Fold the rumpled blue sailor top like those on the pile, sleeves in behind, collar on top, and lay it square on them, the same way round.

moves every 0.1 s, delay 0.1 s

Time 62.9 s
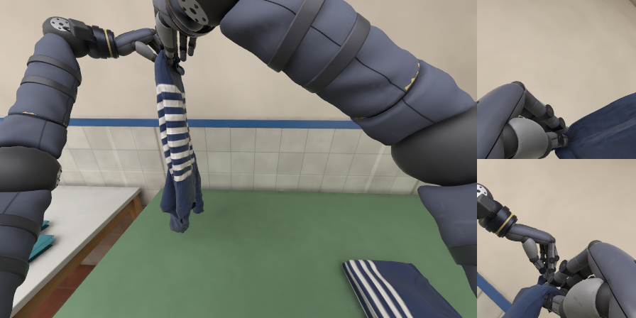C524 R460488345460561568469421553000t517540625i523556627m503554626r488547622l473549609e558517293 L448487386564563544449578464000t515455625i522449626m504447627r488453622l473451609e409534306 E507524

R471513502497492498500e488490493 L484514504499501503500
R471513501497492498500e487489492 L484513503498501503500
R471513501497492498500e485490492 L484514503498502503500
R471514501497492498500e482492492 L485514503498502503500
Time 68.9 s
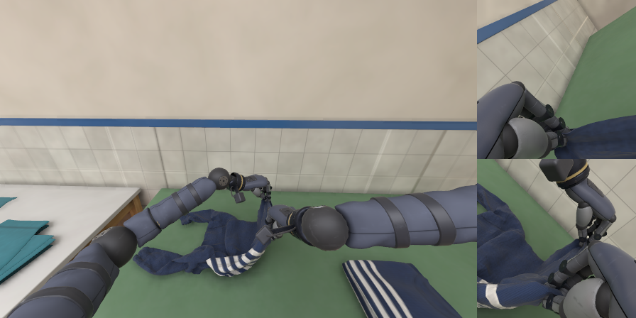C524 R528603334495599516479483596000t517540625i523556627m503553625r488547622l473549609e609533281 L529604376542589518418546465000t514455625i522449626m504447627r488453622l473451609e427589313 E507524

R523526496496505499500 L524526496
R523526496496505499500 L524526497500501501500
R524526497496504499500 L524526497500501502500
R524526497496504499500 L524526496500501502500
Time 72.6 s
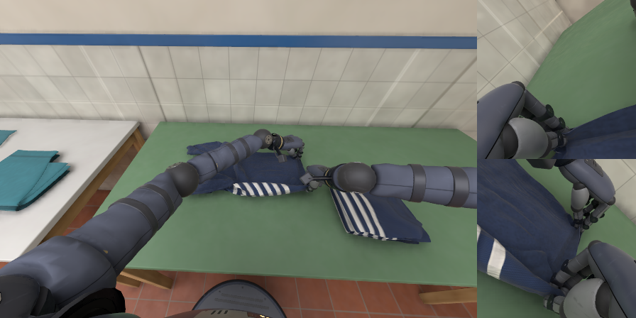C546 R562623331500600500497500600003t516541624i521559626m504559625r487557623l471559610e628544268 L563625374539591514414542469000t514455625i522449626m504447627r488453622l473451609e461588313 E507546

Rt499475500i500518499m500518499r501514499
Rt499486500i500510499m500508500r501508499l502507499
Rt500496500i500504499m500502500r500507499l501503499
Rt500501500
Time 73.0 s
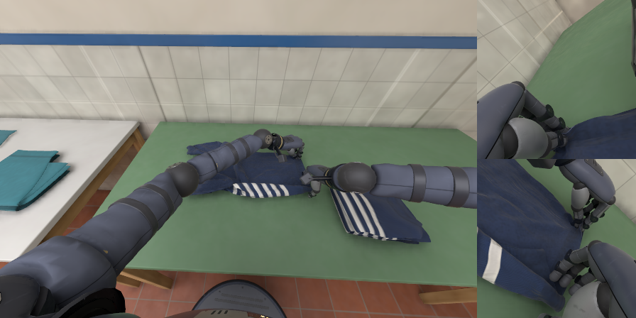C546 R562623331500600499497500600042t515518624i521575625m504575625r488572622l473576609e628544268 L563625374539591514414542469000t514455625i522449626m504447627r488453622l473451609e461588313 E507546

Ri500499500
hold
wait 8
R499500501
hold
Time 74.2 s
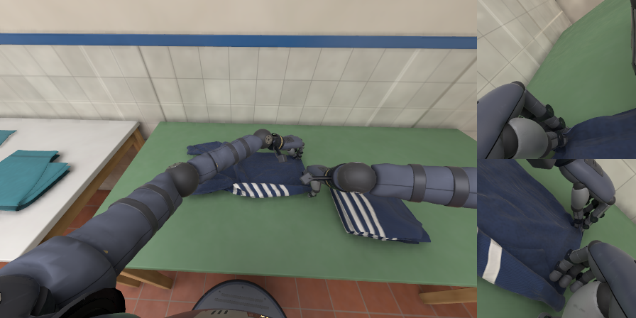C546 R562623331500600500497500600040t515519624i521574625m504575625r487575621l473577609e628544268 L563625374539591514414542469000t514455625i522449626m504447627r488453622l473451609e461588313 E507546

hold
hold
R501495499500500499500
R502490497
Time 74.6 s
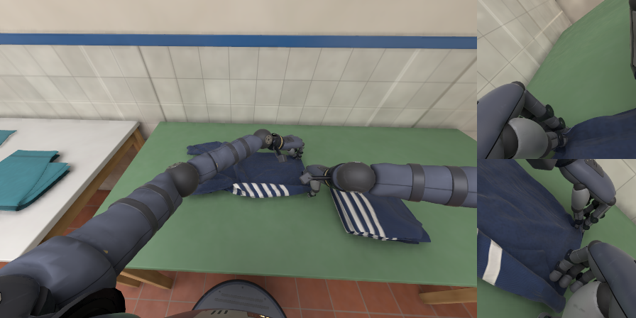C546 R562622331500600500497500600040t515519624i521574625m504575625r487575621l473577609e627543268 L563625374539591514414542469000t514455625i522449626m504447627r488453622l473451609e461588313 E507546

R503484496
R504481495501500500500
R505479493501499500500
R505480491500498500500
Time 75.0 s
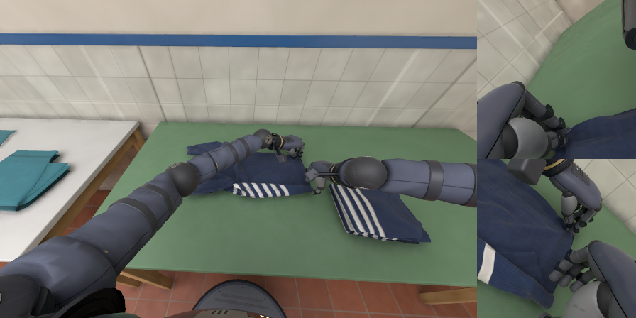C546 R564614329500600501497499600040t515519624i521574625m504575625r487575621l473577609e630541263 L563625374539591514414542469000t514455625i522449626m504447627r488453622l473451609e461588313 E507546

R505481490500497500500
R505482488500496500500
R506482488500496500500
R506482488499496500500e506496480
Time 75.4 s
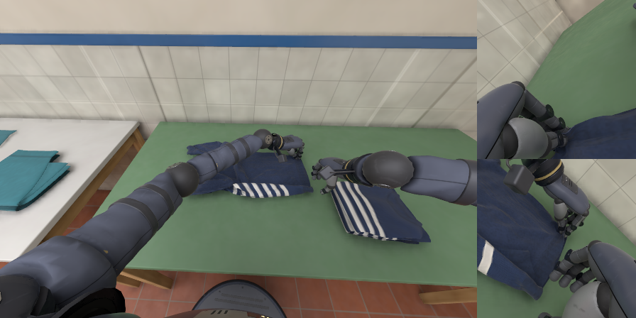C546 R567606324500600501491499600040t515519624i521574625m504575625r487575621l473577609e633540254 L563625374539591514414542469000t514455625i522449626m504447627r488453622l473451609e461588313 E507546

R506482487499496500500e505497480
R505482488500496500500
R504486490500497500500
R503490493500498500500
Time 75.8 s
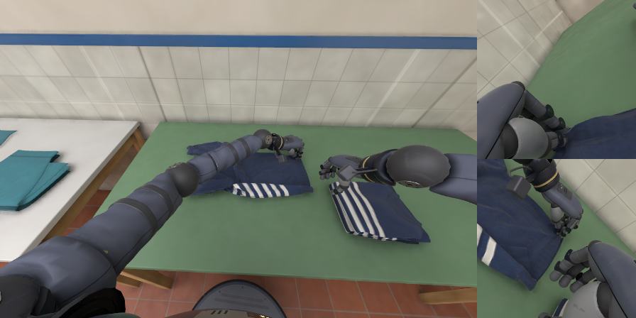C546 R569599319500600501486499599040t515519624i521574625m504575625r487575621l473577609e636540246 L563625374539591514414542469000t514455625i522449626m504447627r488453622l473451609e461588313 E507546

R501495497
hold
R500500500
hold
Rm500499500r500499500l500498500
R499502503500499500500t500505500i500496500m500495500r500495500l500494500 L499500500501501499500
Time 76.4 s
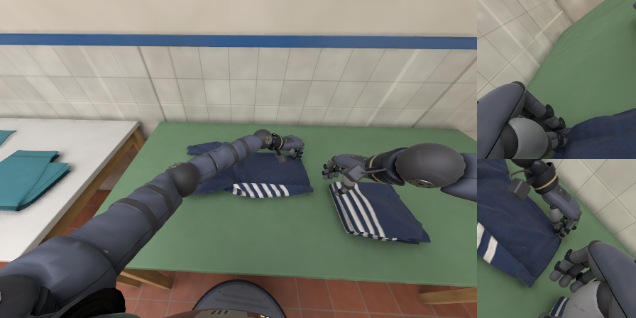C546 R569598318500600501485499599040t515519624i521574625m504575625r487575621l473576609e636540244 L563625374539591514414542469000t514455625i522449626m504447627r488453622l473451609e461588313 E507546

R496504507500498500500 L499500500501503498500
R492507513500496500500i500496500m500495500r500495500l500495500 L499501501500505498500e503500499
R490510518500494500500t500503500i500496500m500496500r500497500l500498500 L500501501500506497500
R489513521500494500500t500503500i500499500m500499500 L499500501501507496500e505500499
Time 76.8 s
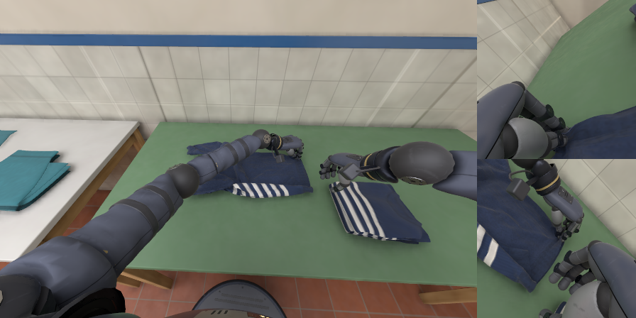C546 R567600323500600500481500598031t515524624i521570625m504569625r487570621l472570609e634538250 L563625374542590512414544474000t514455625i522449626m504447627r488453622l473451609e462589313 E507546

R489513521500494500500t501514497i500493499m500497499 L499500500501507496500
R488512521500493500500t500503500i500499500m500499500 L499500500501507496500
R488512521500493500500t501510497i500494499m500496499 L500501500501507496500e509499498
R489512520500494500500t499494502i500502501m500501501 L500501501501507496500
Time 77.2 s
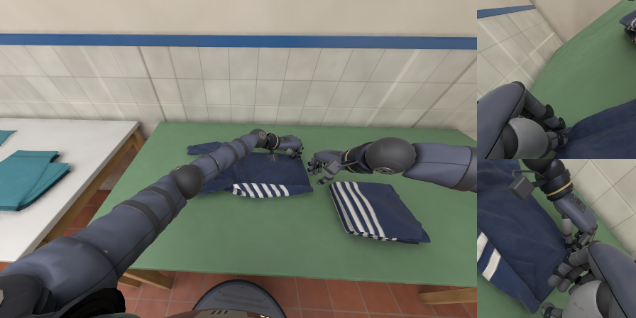C546 R562606332501600500471500596020t515532623i521566625m504567625r487568621l472570609e630537261 L563626374549587509415550484000t514455625i522449626m504447627r488453622l473451609e465589312 E507546

R489512519500495500500e489497521 L500500501501506496500
R490513516500496501500 L500500499501505497500
R490514513500497501500 L499500499501503498500e504495502
R490514511
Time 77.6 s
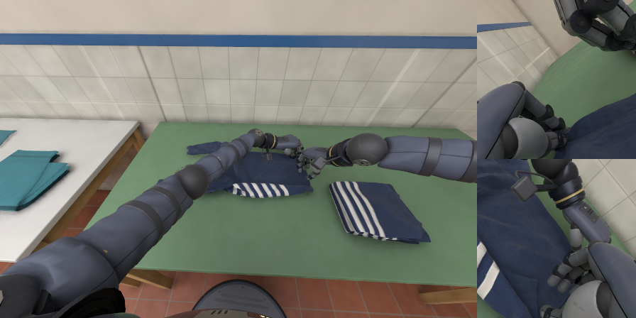C546 R557612339500600499464501593025t515527625i521567626m504568626r487568621l472570609e625537270 L563625374554584506416554492000t514455625i522449626m504447627r488453622l473451609e468587312 E507546

R491514509
R492514507501500500500
R493514506
R495513505 L500499500
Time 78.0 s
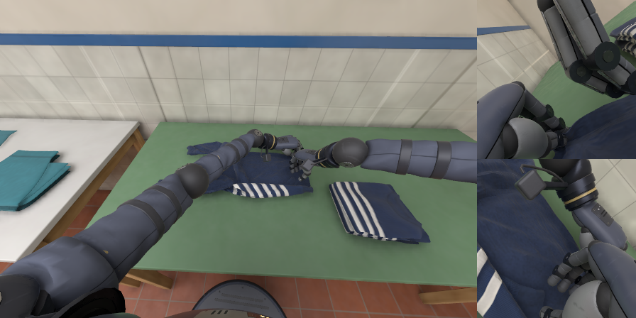C546 R553618343500600500463500593026t515527625i521567626m504568626r487568621l472570609e622540276 L563626374554584506417554492000t514455625i522449626m504447627r488453622l473451609e468587312 E507546

R497512503
R499511501
R500511500
R500509499
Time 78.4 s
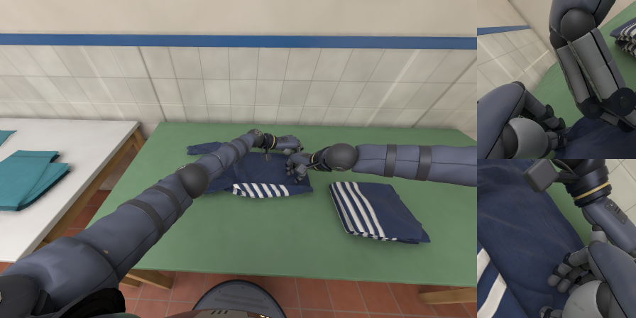C546 R552623344500600500463500593026t515527625i521567626m504568626r487568621l472570609e621542278 L563626374554584506416554492000t514455625i522449626m504447627r488453622l473451609e468587312 E507546

R500507500
R500504500
hold
hold
